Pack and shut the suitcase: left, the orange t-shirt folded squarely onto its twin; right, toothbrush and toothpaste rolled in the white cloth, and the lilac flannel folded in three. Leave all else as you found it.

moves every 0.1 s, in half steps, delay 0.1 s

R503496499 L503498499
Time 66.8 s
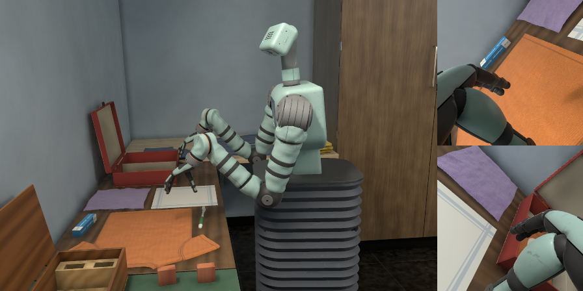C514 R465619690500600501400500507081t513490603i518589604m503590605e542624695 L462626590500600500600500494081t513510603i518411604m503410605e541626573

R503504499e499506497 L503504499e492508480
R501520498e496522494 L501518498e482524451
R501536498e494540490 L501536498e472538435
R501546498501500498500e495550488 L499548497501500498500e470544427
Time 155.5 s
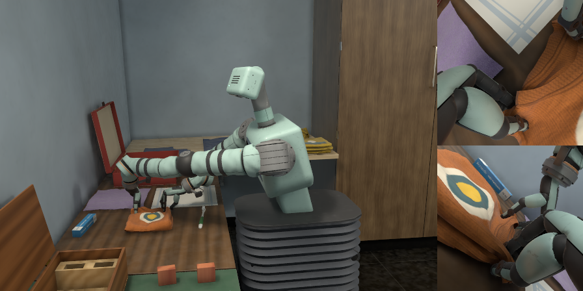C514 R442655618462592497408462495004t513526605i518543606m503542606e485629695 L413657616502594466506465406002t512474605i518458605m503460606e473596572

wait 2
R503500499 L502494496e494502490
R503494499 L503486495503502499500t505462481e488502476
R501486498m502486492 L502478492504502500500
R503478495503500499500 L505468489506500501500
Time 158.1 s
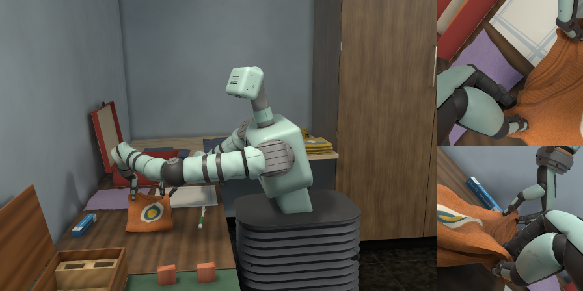C514 R443639613462593498408462495004t513526605i518542606m503542606e480631686 L413639610502598482505482402002t512473605i518458605m503459606e465594546

R505474482500498500500 L503476481508498502500
R506468474e484498470 L505470476511498501500
R507464472500498500500 L505464473513498502500
R506460470 L505460469515498501500
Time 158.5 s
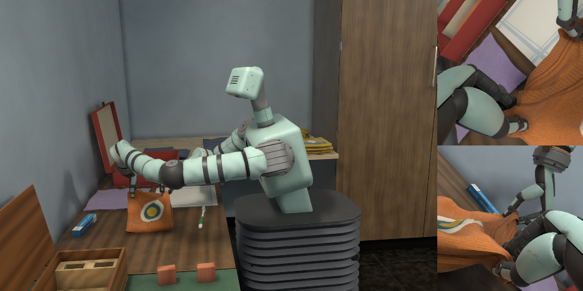C514 R443634609463593498408462494004t513526605i518542606m503542606e478631681 L413634606501599488507488401002t512473605i518458605m503459606e464594539

R506456470500498500500 L505458467517498502500
R506454470500496500500 L505454462517498502500
R506452470499496502500 L506452461520498501500
R505448473499492502500e485492454 L505450458521494502500
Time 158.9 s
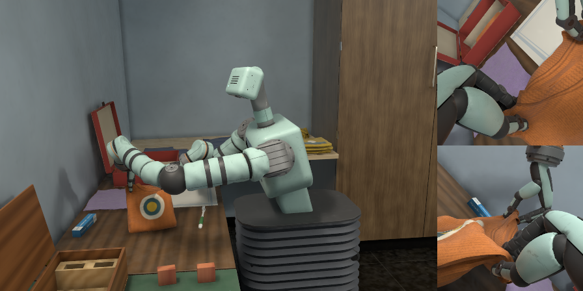C514 R444625603463593497408463492004t513526605i518542606m503542606e476634669 L414625599499600501509501400002t512473605i518458605m503459607e465595528

R503446477500488500500e478480469 L506448456519488503500
R502446479500482500500e471464486 L507448454517482502500
R503444481500478500500e469454504 L508446453519478503500
R503446486499474502500e470452514 L509448455518476505500
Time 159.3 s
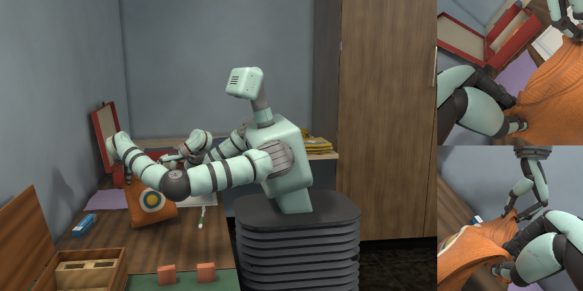C514 R443614597464593493409463482004t514526605i518542606m503542606e472631660 L415614589496599515519516403002t512473605i518458605m503459607e468595514

R503448490499472502500 L511452461516474504500
R501454498498470499500 L511458470514470503500
R499460506498468499500 L512462477512468504500
R495464513500466500500 L513466482509468504500
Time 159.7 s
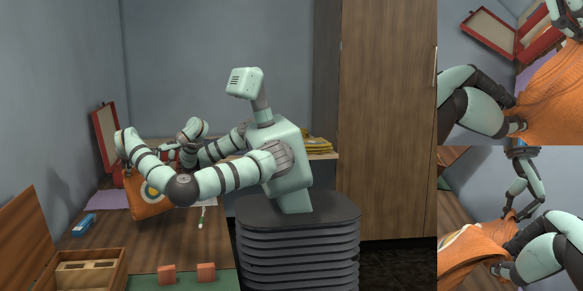C514 R443603595467593484416463460004t515526605i518542606m503541606e467621666 L416603581487596525542529414002t511473605i518458605m503459607e476593498

R494466517498466499500 L515468488506466505500
R490470520497464501500 L514470489506464505500
R488472523499464502500 L516472490507464504500
R486474524499464502500 L517476493505466503500
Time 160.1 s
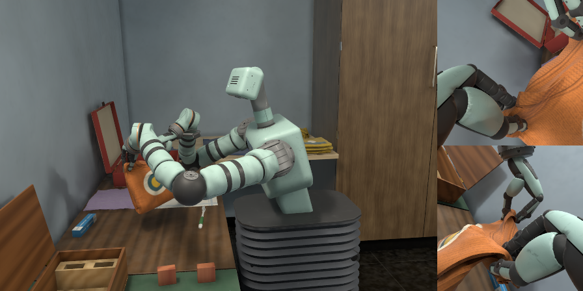C514 R440597599472593475431463438003t516526605i518543606m503540606e468621672 L419597578476594525562535430002t511473605i518458605m503459607e480589492

R484476523500464500500 L516478495504466504500
R485480521500466500500 L514482498503464504500
R485482517500466500500 L515482501504466502500
R483482516500466500500 L514482503502466501500
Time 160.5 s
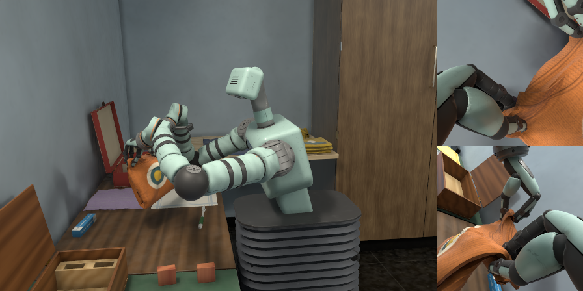C514 R437593603480593469450463422003t517526605i518543606m503540605e469620675 L422593577468592521577538449002t510473605i518458605m503459607e481584491

R484482514500468500500e495494493 L514484503501466503500
R484484514500468500500e494492490 L516486504501468503500
R485484512502470501500t500536482e491486491 L516486504501470503500
R483486512502472501500 L513486505501470503500
